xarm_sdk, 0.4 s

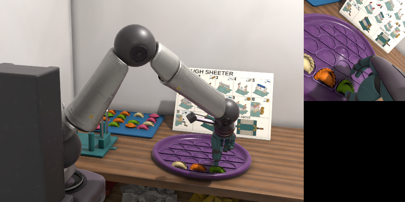R 361 -418 47, 0 0 -100, 100 -1 0, 41, tips 15 19 124, 24 75 126, 6 75 125, -10 41 65, -21 39 60. Base. Camera -701 -413 547, 94 20 -28, 22 -98 3
arm.set_servo_cartesian([360.6, -417.7, 47.0, 179.8, 0.2, 89.4])
arm.set_gripper_position(360)
arm.move_thumb(14.9, 19.0, 124.5)
arm.move_index(24.1, 74.8, 125.5)
arm.move_middle(6.2, 74.6, 125.1)
arm.move_ring(-9.9, 40.6, 65.2)
arm.move_little(-21.4, 39.2, 59.6)
base.move(0.0, 0.0, 0.0)

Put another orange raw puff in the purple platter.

arm.set_servo_cartesian([414.0, -338.1, 80.7, 179.9, 0.1, 93.0])
arm.set_gripper_position(355)
arm.move_thumb(15.0, 18.5, 124.4)
arm.move_index(24.1, 73.8, 125.5)
arm.move_middle(6.2, 75.2, 125.2)
arm.move_ring(-9.9, 39.8, 65.5)
arm.move_little(-20.7, 39.4, 59.2)
base.move(-0.1, -0.2, 0.0)
